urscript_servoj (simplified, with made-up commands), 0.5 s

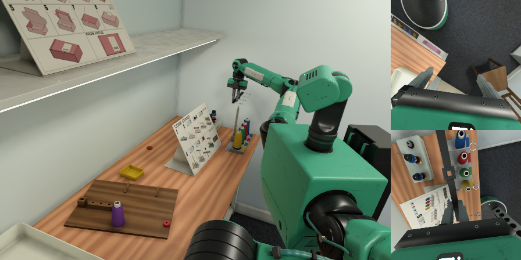R joints 70 123 -70 66 -81 97 62, 80 -908 329, 0 0 -100, -89 46 0, 13. L joints 2 117 11 108 120 -94 21, 433 487 427, 0 0 -100, 0 100 0, 110. Torso joints 615. Base. Camera 491 679 881, -11 -89 -43, -99 8 8
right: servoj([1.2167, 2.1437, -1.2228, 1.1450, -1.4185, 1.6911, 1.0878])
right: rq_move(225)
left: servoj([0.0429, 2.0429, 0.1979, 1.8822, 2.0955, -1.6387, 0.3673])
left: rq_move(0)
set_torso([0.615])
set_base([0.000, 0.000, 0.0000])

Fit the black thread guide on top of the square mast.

right: servoj([1.2615, 2.1350, -1.3463, 1.1163, -1.4133, 1.6054, 1.0440])
right: rq_move(255)
set_base([0.000, 0.000, 0.0002])
